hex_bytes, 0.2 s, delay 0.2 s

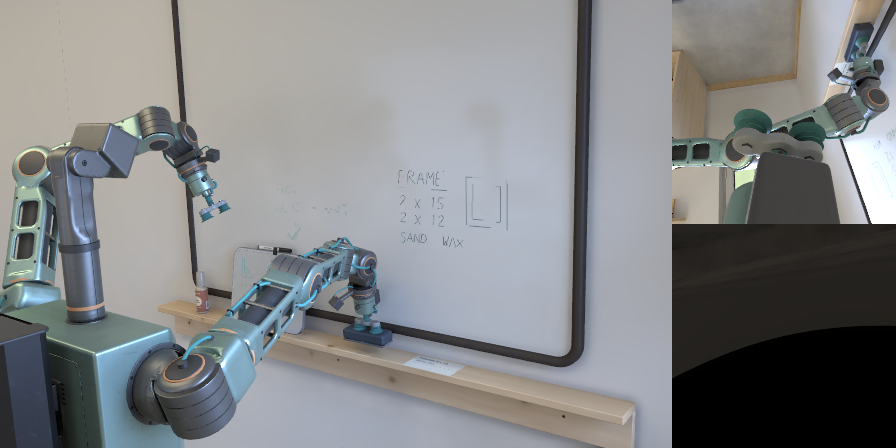R 58 569 1680, 10 97 23, 81 5 -58, 0. L -283 252 1600, 41 91 -8, 76 -29 58, 40. Camera 1592, -1 17 98, 100 4 0

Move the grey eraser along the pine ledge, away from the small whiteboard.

7F2A397DF8037FA810FFF800800800800800800000
